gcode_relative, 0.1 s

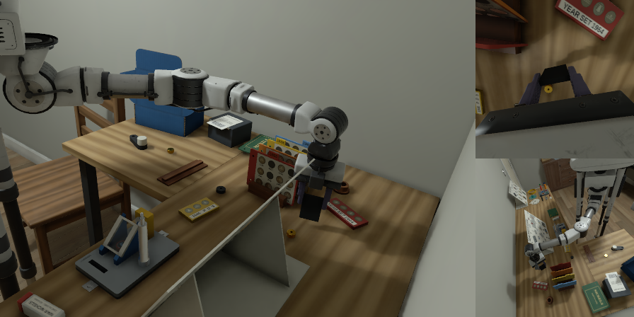R 822 -361 81, 11 11 -99, 72 -69 0, 49. Base. Camera 271 -954 606, 42 77 -48, 89 -44 9

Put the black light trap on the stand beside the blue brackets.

G91 G1 X0.0 Y0.1 Z1.0 A0.0 B0.0 C0.0 S39.4
